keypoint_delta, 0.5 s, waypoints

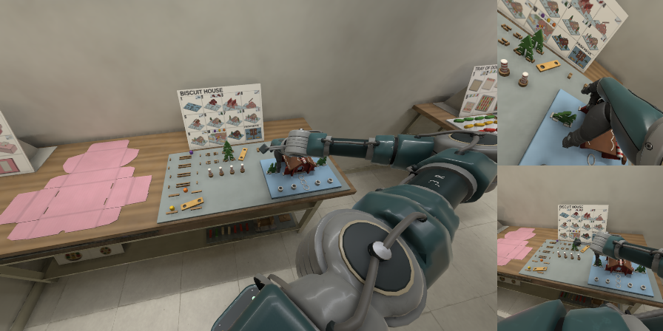R 111 519 489, -3 100 7, -17 -7 98, 68, tips 15 -10 123, 16 101 125, 6 45 78, -10 40 66, -22 39 59. Base. Head -43 49. Camera 632, 0 75 66, 100 0 0

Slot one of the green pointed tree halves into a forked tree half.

R492492504497500510501501488t500509501i499490500m500499496r500500500l501500500 E500500
